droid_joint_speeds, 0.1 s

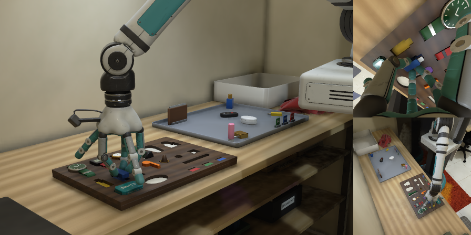R joints -43 51 86 0 43 144, 507 412 826, 0 0 -100, -20 -98 0, 18, tips 0 -17 148, 113 -37 129, 10 14 148, -10 14 148, -107 -35 134. Torso joints 680. Base. Camera -108 1140 1179, 52 -82 -24, -85 -53 -1

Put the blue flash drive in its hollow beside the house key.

[0.00, 0.05, -0.03, 0.00, -0.02, 0.00, 0.98, 0.000, 0.000, 0.000, 0.000, 0.000, 0.000, 0.000, 0.000, 0.000, 0.000, 0.000, 0.000, 0.000, 0.000, 0.000, 0.000, 0.000, 0.000, 0.00]
